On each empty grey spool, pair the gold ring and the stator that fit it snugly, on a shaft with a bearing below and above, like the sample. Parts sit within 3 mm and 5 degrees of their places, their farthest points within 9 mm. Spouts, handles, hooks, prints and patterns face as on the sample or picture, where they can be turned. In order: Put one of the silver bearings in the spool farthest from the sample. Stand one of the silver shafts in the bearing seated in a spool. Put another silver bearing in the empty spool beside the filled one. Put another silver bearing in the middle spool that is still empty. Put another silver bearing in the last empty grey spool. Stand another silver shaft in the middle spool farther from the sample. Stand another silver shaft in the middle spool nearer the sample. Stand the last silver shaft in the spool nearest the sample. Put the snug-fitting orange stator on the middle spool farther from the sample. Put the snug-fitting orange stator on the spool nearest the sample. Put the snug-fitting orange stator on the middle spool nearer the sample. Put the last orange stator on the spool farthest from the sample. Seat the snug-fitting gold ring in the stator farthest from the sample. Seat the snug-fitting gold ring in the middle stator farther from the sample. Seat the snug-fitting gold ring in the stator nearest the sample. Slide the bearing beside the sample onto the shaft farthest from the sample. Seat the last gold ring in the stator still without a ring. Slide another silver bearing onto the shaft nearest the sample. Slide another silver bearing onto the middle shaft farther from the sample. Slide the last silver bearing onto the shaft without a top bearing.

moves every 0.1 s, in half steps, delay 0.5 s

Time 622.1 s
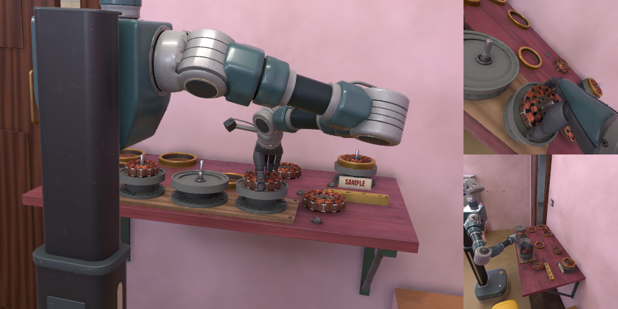C514 R521600580500600501503499600096t514495624i522623613m504623614r488618615l472614595e570538489

Rt501461477
Rt500461476i500499501
hold
Rt500462476
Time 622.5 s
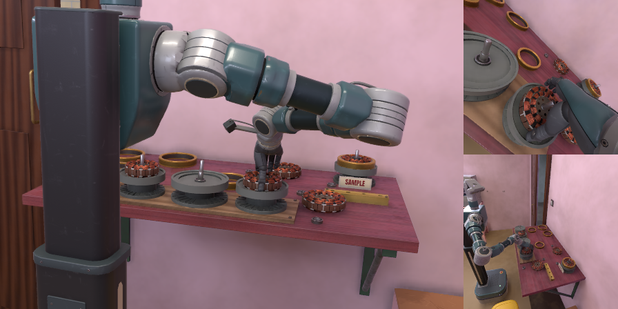C514 R522599580500600503503497600096t515495624i521620616m504621617r488618615l472615594e570538488

Rt501462476
R496508488t500462476
R496502491
R497490492t500467481i500494504m500494504r500494504l500495504
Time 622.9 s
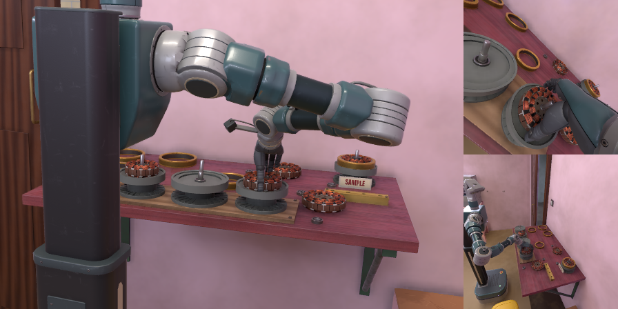C514 R522599580500600504503496600096t516493624i521617618m504617619r488618615l472615594e570538488

R500464493491502502500t500463476i500500499m501500500r500499500l500499500
R506438495491506502500t501461471i500506495m500507495r500506495l499505495
R522442506494520499500t499493493i500513490m500512491r500510492l498511489
R540466513497532500500t495502501i500511492m500510492r500508494l499509492
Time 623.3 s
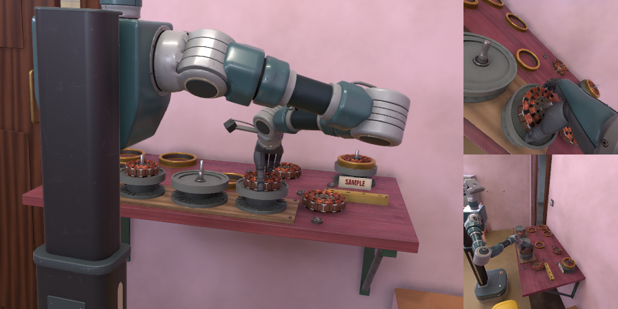C514 R522599581500600504503496600096t516493624i521617618m504617619r488618615l472615594e570537488

R548486517497538500500t498503503m500506495r500507495l499505495e502490509
R551494514499540498500t499503502i500502498e500496507
R548498514499540498500t501502501e498502511
R548502511500540500500
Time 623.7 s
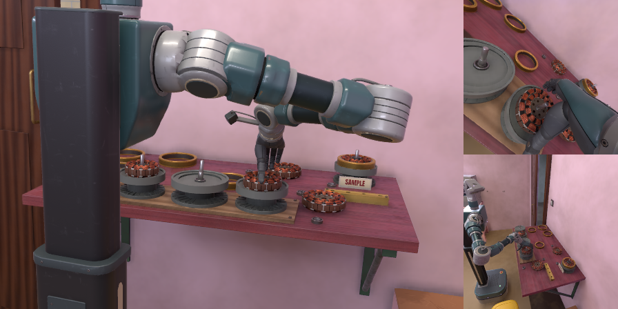C514 R523591580499600502507499600096t518462605i521619616m504620617r488620613l471616593e571534488

R548498514500540500500
R548500514500540500500
R548498514502540499500
R548500514500540497500
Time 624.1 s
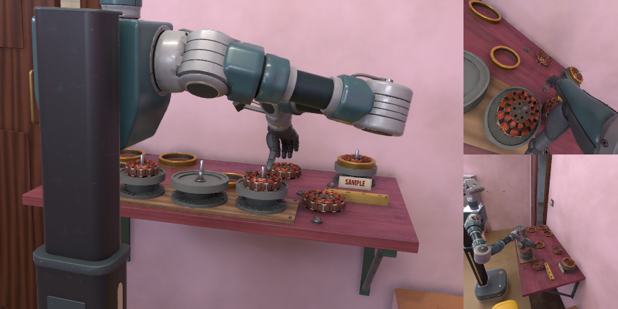C514 R533588583499600500533500594096t515465608i521627609m504628611r488628607l470623586e571534490

R548498514499540498500
R548500514500540500500
R548502514500540500500
R547510512499540498500
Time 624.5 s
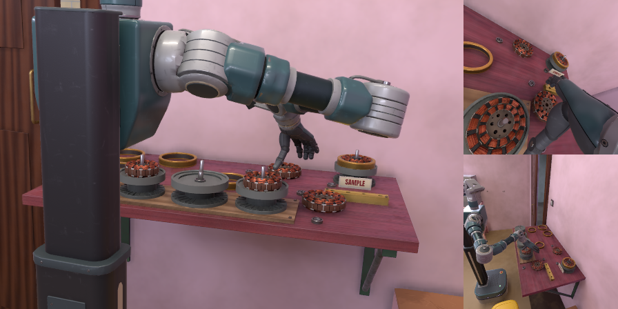C514 R544589586499600500559501581096t515466608i521627609m504628611r488628607l470623586e570535493

R545526513499538498500
R541546511502536499500
R533560507502526499500e487522520
R520560503500516497500e489518516
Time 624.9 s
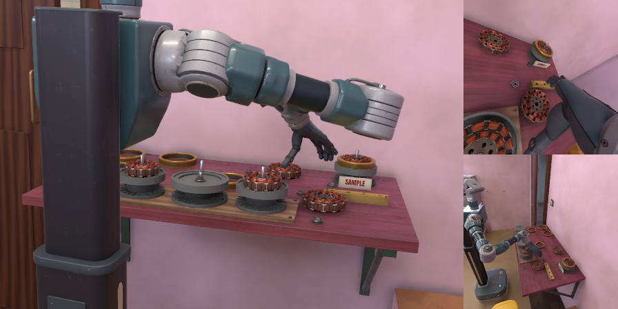C514 R554589589499600500579501561096t515466609i521627609m504628611r488628607l470623586e569537498

R508546501499510498500
R503530500
R500514500
hold
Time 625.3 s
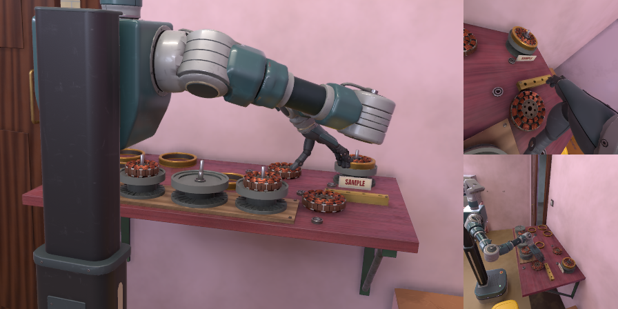C514 R564596593499600501593501538096t515466609i521627609m504628611r488628607l470623586e566542503

hold
hold
hold
R499522498502500499500
